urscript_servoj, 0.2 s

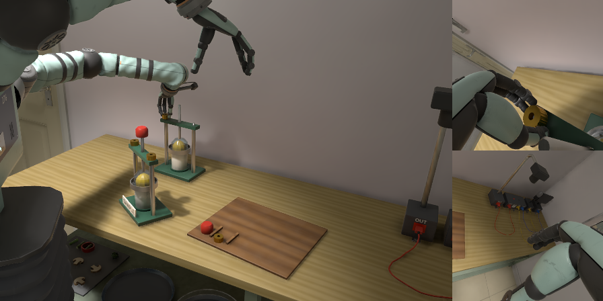R joints 128 56 -92 87 -109 92 -150, 510 -108 558, 0 0 -100, 100 0 0, 81, tips 13 -10 103, 18 89 104, 3 90 105. L joints 56 76 -61 61 98 -117 152, 441 638 225, 0 0 -100, 42 -91 0, 30, tips 13 -18 104, 20 -60 106, 6 -60 105. Torso joints 391. Base. Camera 368 -883 723, 18 90 -39, 98 -18 4
servoj([2.2346, 0.9730, -1.6057, 1.5099, -1.9053, 1.6106, -2.6178]) # right
rq_move(0) # right
set_thumb([0.013, -0.010, 0.103]) # right
set_index([0.018, 0.089, 0.104]) # right
set_middle([0.003, 0.090, 0.105]) # right
servoj([0.9833, 1.3218, -1.0722, 1.0595, 1.7083, -2.0412, 2.6518]) # left
rq_move(162) # left
set_thumb([0.013, -0.018, 0.104]) # left
set_index([0.020, -0.060, 0.106]) # left
set_middle([0.006, -0.060, 0.105]) # left
set_torso([0.391])
set_base([0.000, 0.000, 0.0000])

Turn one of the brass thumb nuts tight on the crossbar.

servoj([2.2360, 0.9737, -1.6055, 1.5121, -1.9057, 1.6114, -2.6164]) # right
servoj([0.9492, 1.3597, -1.0548, 1.1271, 1.6613, -1.9637, 2.5509]) # left
rq_move(191) # left
set_thumb([0.013, -0.022, 0.104]) # left
set_index([0.020, -0.055, 0.106]) # left
set_middle([0.006, -0.055, 0.105]) # left
